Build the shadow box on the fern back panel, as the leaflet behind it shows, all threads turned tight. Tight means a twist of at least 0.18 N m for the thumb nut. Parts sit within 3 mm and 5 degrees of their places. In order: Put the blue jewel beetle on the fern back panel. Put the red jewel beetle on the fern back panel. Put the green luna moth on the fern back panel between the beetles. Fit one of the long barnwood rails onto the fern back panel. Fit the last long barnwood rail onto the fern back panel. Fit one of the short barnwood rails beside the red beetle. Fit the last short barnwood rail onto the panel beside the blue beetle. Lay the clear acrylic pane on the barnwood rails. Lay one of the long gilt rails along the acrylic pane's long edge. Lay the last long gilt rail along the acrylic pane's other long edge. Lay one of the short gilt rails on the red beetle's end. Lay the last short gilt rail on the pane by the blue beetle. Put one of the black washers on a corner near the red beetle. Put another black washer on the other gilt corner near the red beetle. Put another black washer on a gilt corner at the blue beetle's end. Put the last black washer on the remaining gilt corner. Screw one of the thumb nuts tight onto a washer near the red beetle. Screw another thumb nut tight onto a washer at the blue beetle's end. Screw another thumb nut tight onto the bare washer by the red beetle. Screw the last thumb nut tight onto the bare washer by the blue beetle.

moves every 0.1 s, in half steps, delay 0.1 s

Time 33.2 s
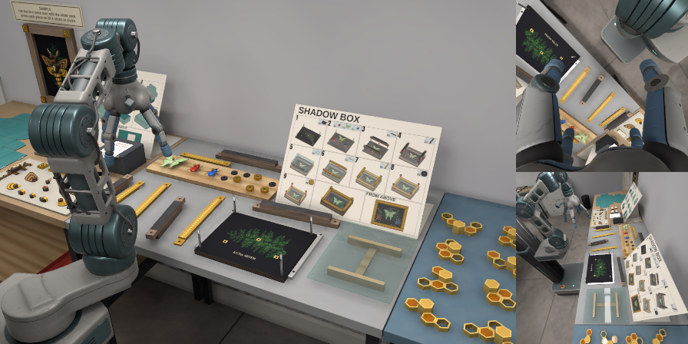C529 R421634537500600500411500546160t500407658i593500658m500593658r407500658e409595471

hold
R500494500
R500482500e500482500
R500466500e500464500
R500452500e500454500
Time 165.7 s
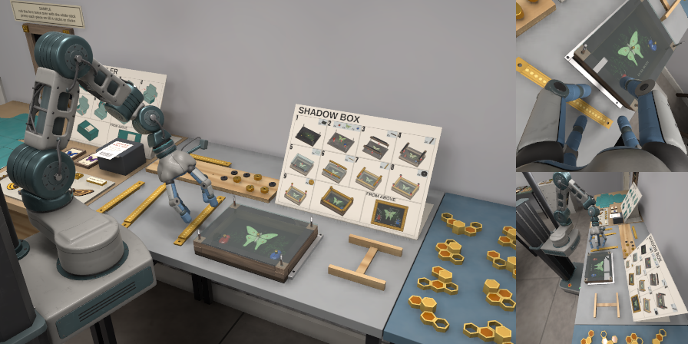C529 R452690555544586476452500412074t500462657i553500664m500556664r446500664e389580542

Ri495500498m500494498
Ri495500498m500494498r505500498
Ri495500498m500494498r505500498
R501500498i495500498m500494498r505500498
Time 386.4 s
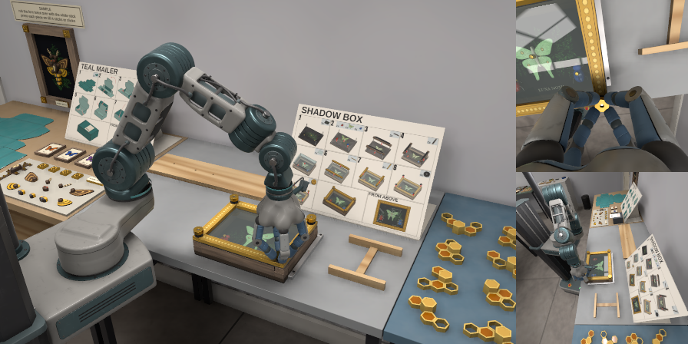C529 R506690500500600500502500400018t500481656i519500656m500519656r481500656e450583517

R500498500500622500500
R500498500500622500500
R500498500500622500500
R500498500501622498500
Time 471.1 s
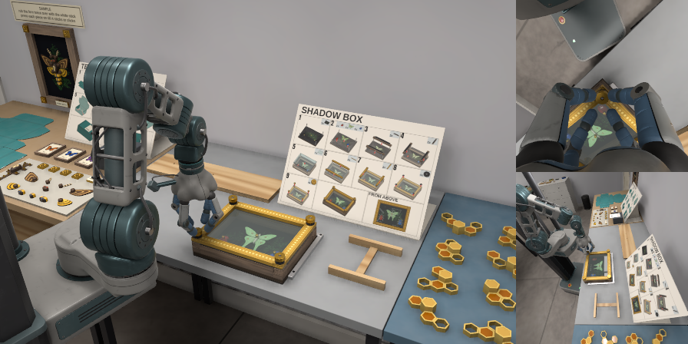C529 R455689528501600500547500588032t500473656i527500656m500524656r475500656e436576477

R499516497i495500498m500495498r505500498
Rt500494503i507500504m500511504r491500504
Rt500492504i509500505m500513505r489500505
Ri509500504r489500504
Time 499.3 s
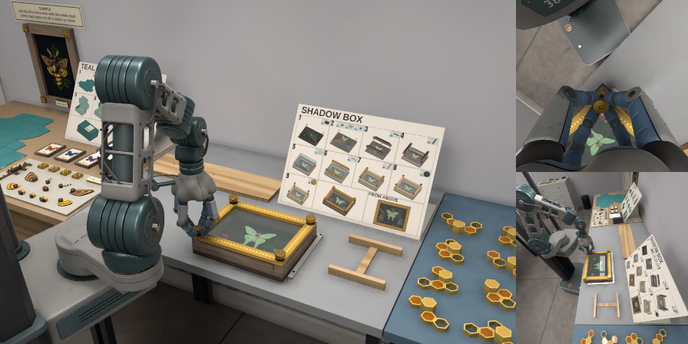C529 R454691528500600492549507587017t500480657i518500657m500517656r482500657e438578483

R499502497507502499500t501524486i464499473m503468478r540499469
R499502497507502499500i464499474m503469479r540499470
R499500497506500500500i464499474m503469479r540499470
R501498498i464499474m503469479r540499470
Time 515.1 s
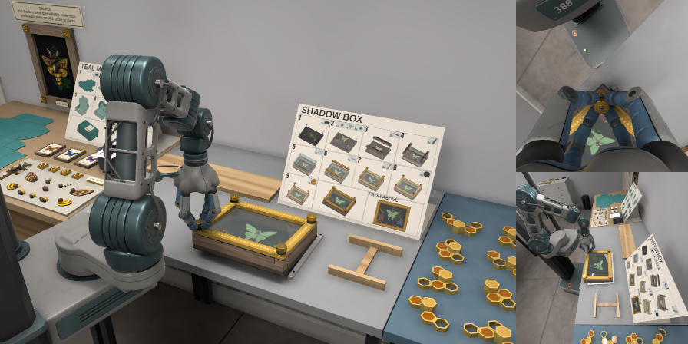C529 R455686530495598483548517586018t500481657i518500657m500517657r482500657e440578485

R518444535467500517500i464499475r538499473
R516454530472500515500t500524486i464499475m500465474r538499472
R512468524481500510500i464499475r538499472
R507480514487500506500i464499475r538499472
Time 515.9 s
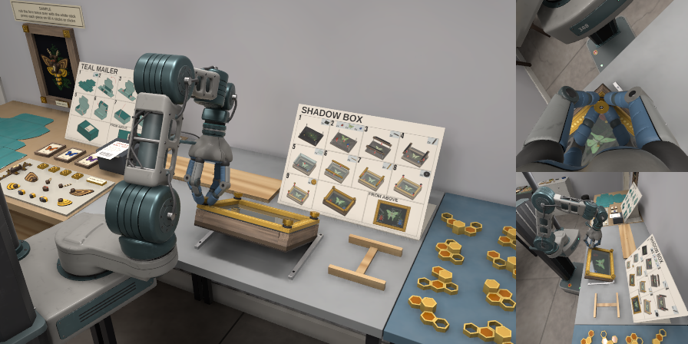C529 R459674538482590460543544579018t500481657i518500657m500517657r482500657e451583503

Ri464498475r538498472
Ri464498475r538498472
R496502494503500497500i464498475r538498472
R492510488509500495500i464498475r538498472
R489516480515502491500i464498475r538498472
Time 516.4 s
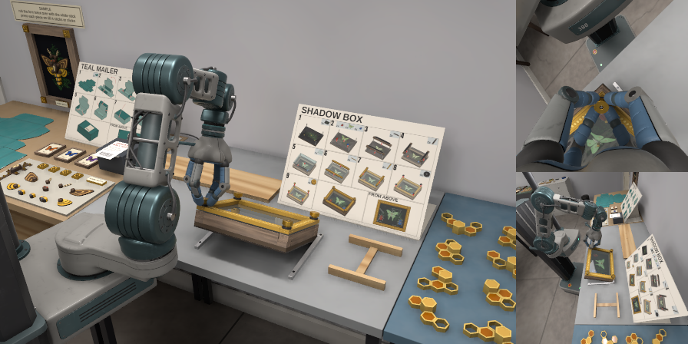C529 R459676537484591462544541580018t500481657i518500657m500517657r482500657e449582501

R487524478517500490500i464498475r538498472
R487526478517500490500i464498475r538498472
R490522481517500490500i464498475r538498472
R493514486512500492500i464498475r538498472
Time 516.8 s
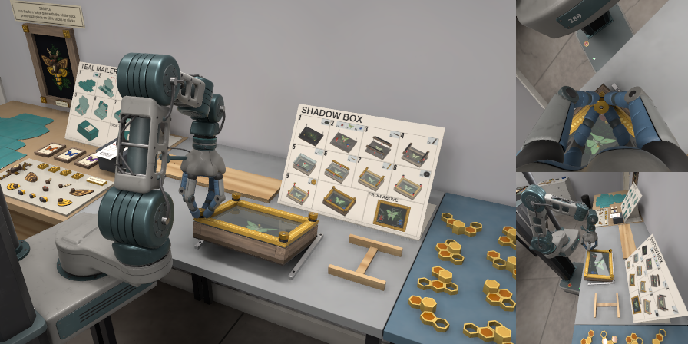C529 R456681533490596473546529584018t500481657i518500657m500517656r482500657e445580494

R497508492506500496500i464498475r538498472
R499502497503500499500i464498475r538498472
Ri464498475r538498472
Ri464498475r538498472
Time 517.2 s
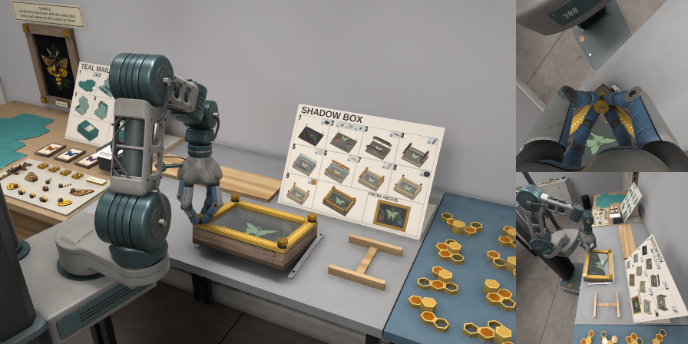C529 R456684532492597478547523585018t500481657i518500657m500517656r482500657e443579490

Ri464498475r538498472
Ri464498475r538498472
R498498499501502498500i464498475r538498472
R499502497503502497500i464498475m499465474r538498472
R499502497503500499500i464497475r538498472
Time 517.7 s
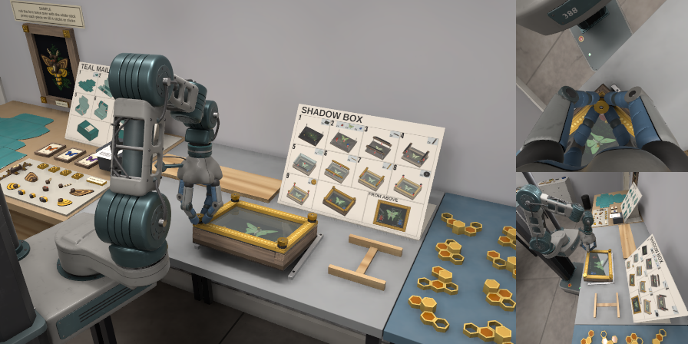C529 R456684532493597479547522585018t500481657i518500657m500517656r482500657e443579489

Ri464497475r538497472
R500496500i464497475r538497472
Ri464497475r538497472
Ri464497475r538497472
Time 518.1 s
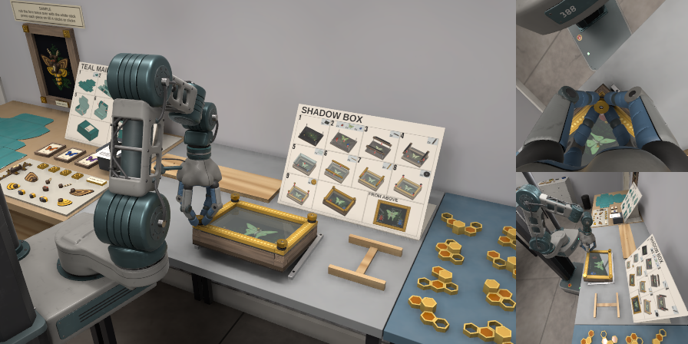C529 R455685531493598480547521586018t500481657i518500657m500517656r482500657e442579488

R501498498501500498500i464497475r538497472
R499502497503500497500i464497475r538497472
R497502497i464497475r538497472
Ri464497476m499465474r538497472
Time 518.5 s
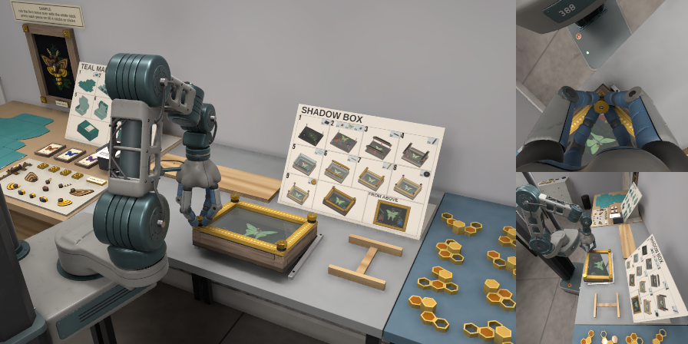C529 R455685531494598482548519586018t500481657i518500657m500517656r482500657e442578488

Ri464497476m499465474r539497472
Ri464497476m499465474r539497472
Ri464497476m499465474r539497472
R501498498501500498500i464497476m499465474r538497472
R499502497503500497500i464497475r538497471
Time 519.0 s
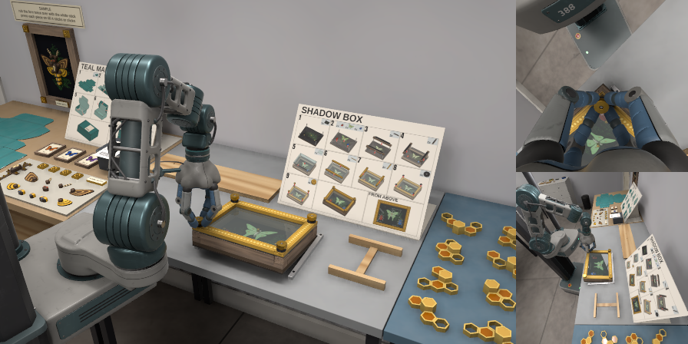C529 R455686531494598482548519586018t500481657i518500657m500517656r482500657e442578487

R498506495506500496500i464497475m499465474r538497472
R496508494506500496500i464497475m499465474r538497472
R496508494506500496500i464497476m499465474r538497472
R496508494506502496500i464497476m499465474r538497472
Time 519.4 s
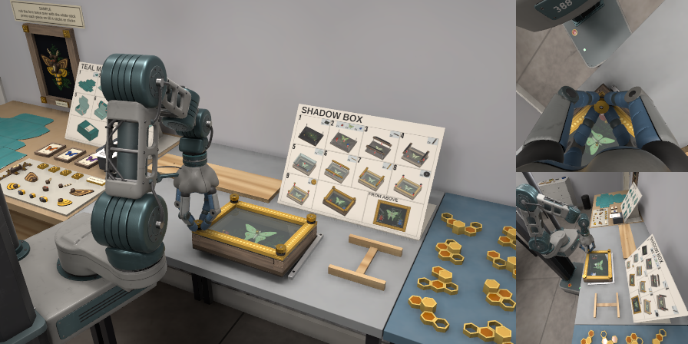C529 R455688530497599486548514587018t500481657i518500657m500517656r482500657e440578485

R498508495506502496500i464497476m499465474r538497472
R498506495505500498500i464497475r539497471e489502489
R498504495505500498500i464497475r539497471
R498504495505500498500i464497476m499465474r538497472
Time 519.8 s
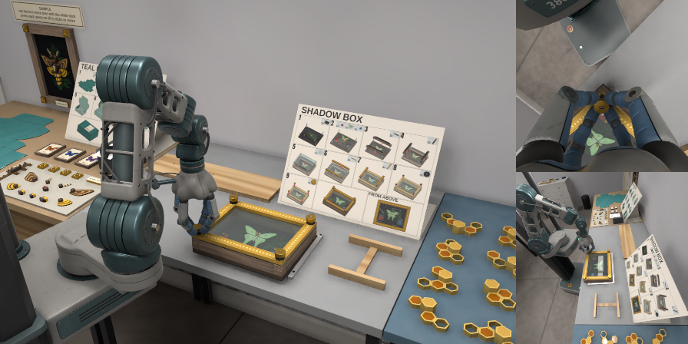C529 R454690529499600491548509587018t500481657i519500657m500517656r482500657e439578483

R500504496505500498500i464497475r539497471
R499502497507500499500i464497476m499465474r539497472
R499502497507500499500i464497476m499465474r538497472
R499502497507500499500i464497475r539497471
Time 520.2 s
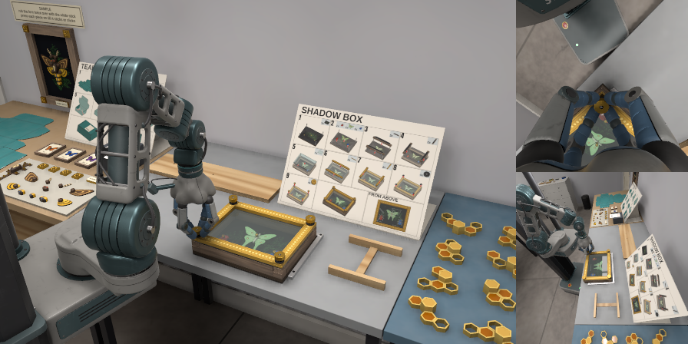C529 R454692528500600496548504587018t500481657i519500657m500517656r482500657e437577481

Ri464497475r538497471
R500496500i464497475r538497471
Ri464497475r538497471
Ri464497475m499465474r538497472
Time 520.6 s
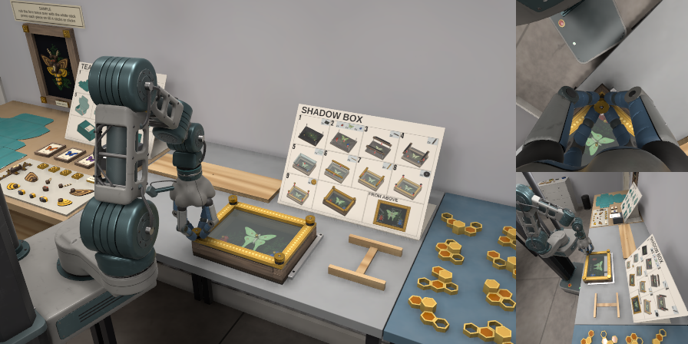C529 R454692528501600498548501588018t500481657i519500657m500517656r482500657e437577480

Ri464496475m499465474r538497472
Ri464496475m499465474r538497472
Ri464496475m499465474r538497472
Ri464496475r538497471
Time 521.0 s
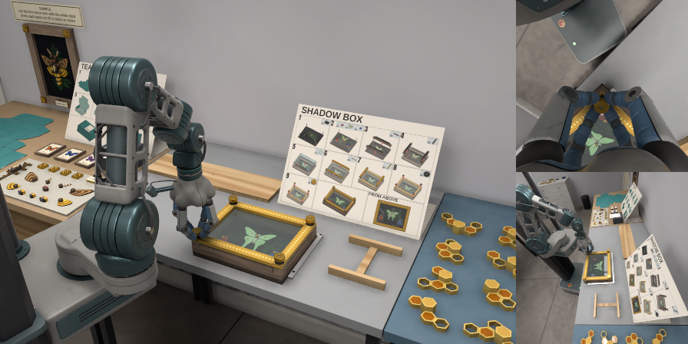C529 R454692528501600498548501588018t500481657i519500657m500517656r482500657e437577480

Ri464496475r538497471
Ri464496475r538497471
Ri464496475m499465474r538496472
Ri464496475m499465474r538496472
Ri464496475r538496471
Ri464496475r538496471
Ri464496475r538496471
Ri464496475r538496471
Ri464496475r538496471
Ri464496475r538496471
Ri464496475r538496471
Ri464496475r538496471
Ri464496475r538496471
Ri464496475r538496471
Ri464496475r538496471
Ri464496475r538496471
Ri464496475r538496471
Ri464496475r538496471
Ri464496475r538496471
Ri464496475r538496471
Ri464496475r538496471
Ri464496475r538496471
Ri464496475r538496471
Ri464496475r538496471
Ri464496475r538496471
Ri464496475r538496471
Ri464496475r538496471
Ri464496475r538496471
Ri464496475r538496471
Ri464496475r538496471
Ri464496475r538496471
Ri464496475r538496471
Ri464496475r538496471
Ri464496475r538496471
Ri464495475r538496471
Ri464495475r538496471
Ri464495475r538496472
Ri464495475r538496472
Ri464495475r538496471
Ri464495475r539496471
Ri464495475r539496471
Ri464495475r538496471
Ri464495475r538495471
Ri464495475r538495472
Ri464495475m500466474r538495472
Ri464495475r539495471
Ri464495475r539495471
Ri464495475r538495471
Ri464495475r538495471
Ri464495475r538495471
Ri464495475r539495471
Ri464495475r539495471
Ri464495475r538495471
Ri464495475r538495471
Ri464495475r538495471
Ri464495475r539495471
Ri464495475r539495471
Ri464495475r539495471
Ri464495475r538495471
Ri464495475r538495471
Ri464495475r539495471
Ri464495475r539495471
Ri464495475r539495471
Ri464495475r539495471
Ri464495475r539495471
Ri464495475r539495471
Ri464495475r539495471
Ri464495475r539495471
R500500500t500514493i479497488m500479487r523497486
Rt500501499i498500499m500498499r502500499
Rt500498500i502500500m500502500r498500500
Rt500496500i504500500m500504500r496500500
Rt500491500i509500500m500510500r490500500
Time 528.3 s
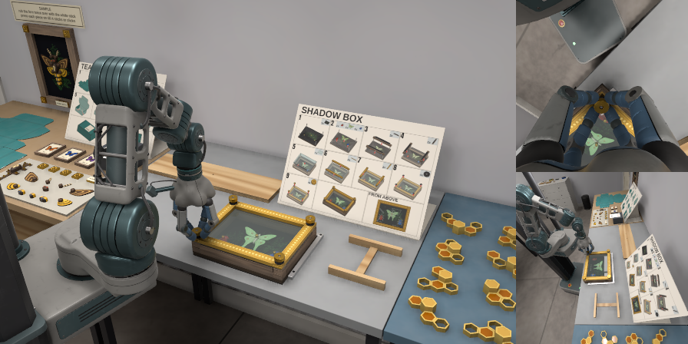C529 R454692528501600498548501588021t500479657i520500657m500519657r480500658e437577480

Rt500478500i524500500m500524500r475500499
hold
Rt500486500i516500500m500517500r485500500
Ri506500500m500510500
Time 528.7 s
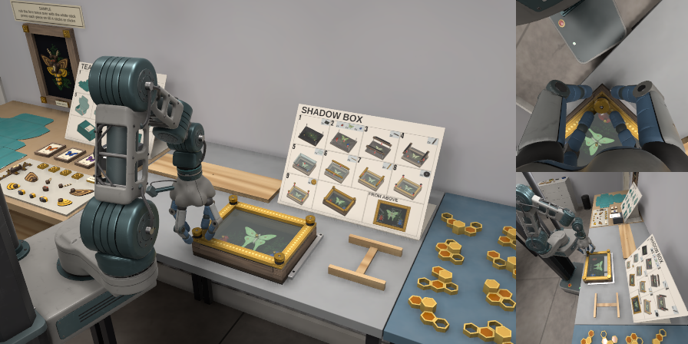C529 R454692528501600498548501588058t500460657i538500658m500537657r461500657e437577480

Rm500503500
hold
Rm500500501
R502490501
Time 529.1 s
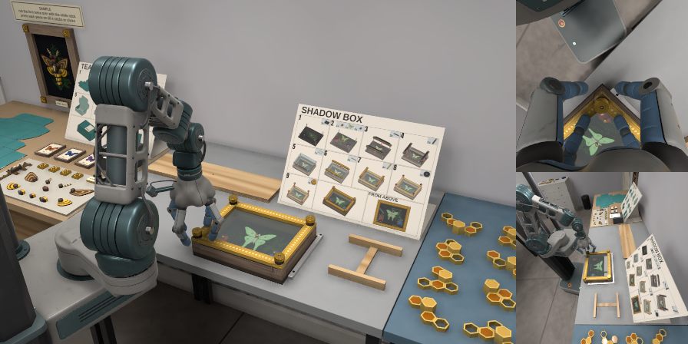C529 R454692528501600498548501588071t500455657i544500658m500545657r456500658e437577480

R506470500502496501500
R526462504502484501500
R561468510500464500500m500499500
R590482517499448502500
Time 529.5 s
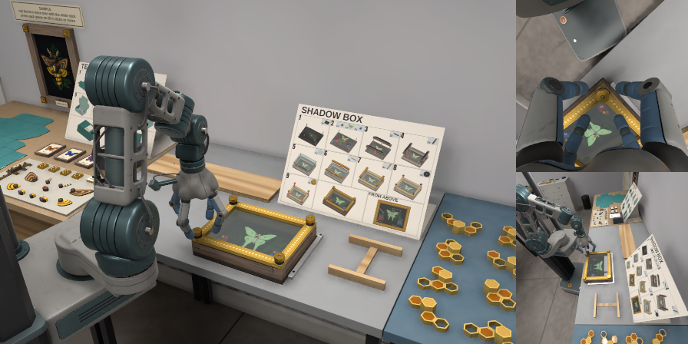C529 R457687528501600499541500591071t500455657i544500658m500545658r456500658e436576477

R605492519499438502500
R604498516500438500500
R599498516501440498500
R586500516501448498500
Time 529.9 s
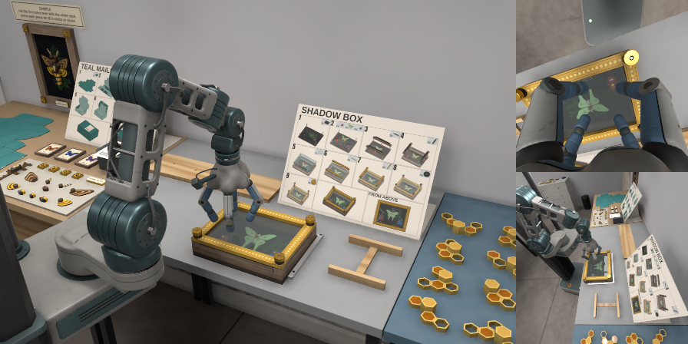C529 R479685532500600499498501600070t500455657i544500658m500545658r456500658e445578482

R567500510501460498500
R543500507501474498500
hold
R504500502
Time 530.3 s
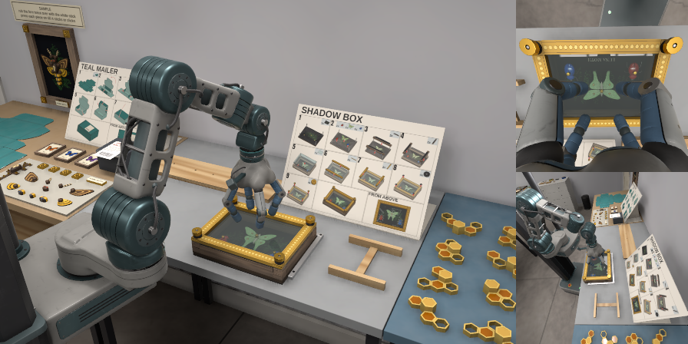C529 R491685534500600500473500596070t500455657i544500658m500545658r456500658e453581487

hold
R500500500500500500500
hold
R490500498500506500500t500510501i489500500m500488500r511500500
R472500495500516500500t500511501i488500500m500487500r512500500
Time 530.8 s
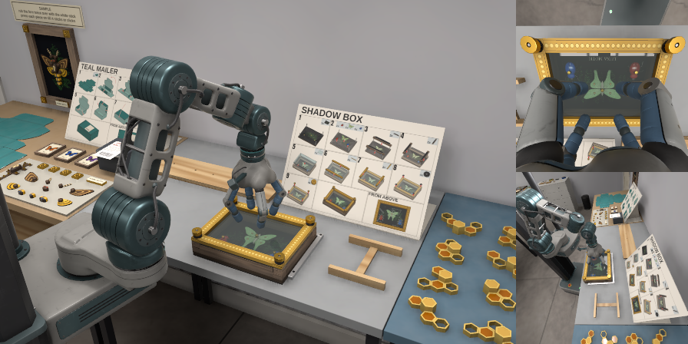C529 R491685534500600500473500596070t500455657i544500658m500545658r456500658e453581487

R449500492500530500500t500512500i488500500m500487500r513500500
R427502490500544500500t500503499i495500499m500495499r505500499e460490475
R413502486500552500500t500511496i483500494m500483494r517500494e453490468
R404502482500556500500t500503499i496500498m500495498r505500498
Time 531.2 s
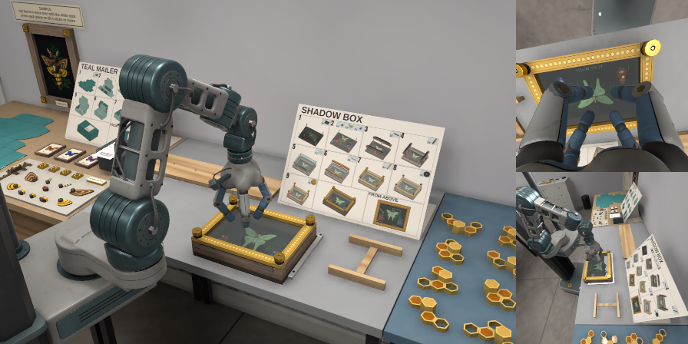C529 R482685533500600500493500600045t500467657i532500658m500532658r468500658e448579484

R405502483500556500500t500511497i485500494m500484494r515500494
R411506485501554503500t500499502i504500503m500505503r495500503
R423510488501546503500t500501500i497500500m500497500r503500500
R445520491499534502500t500496502i507500504m500509504r492500504
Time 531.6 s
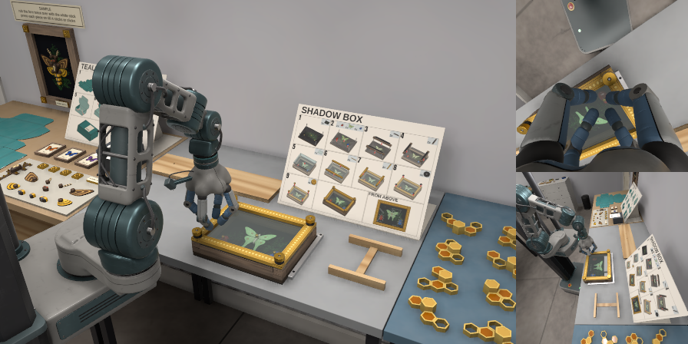C529 R462686529501600500533499595025t500476655i521500653m500520654r479500654e438576477

R467526495499522502500i505500502
R486528498
R496522498
R500512500m500501500
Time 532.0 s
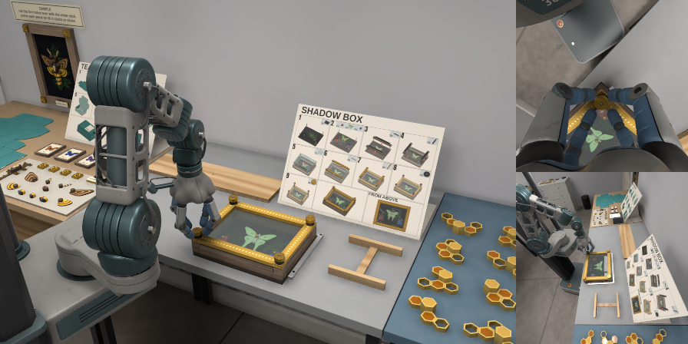C529 R454691528500600500549500587037t500472657i527500657m500528657r472500657e437576478

hold
hold
Rm500499500r501500500
Rt500504500i496500500m500495500r505500500
hold
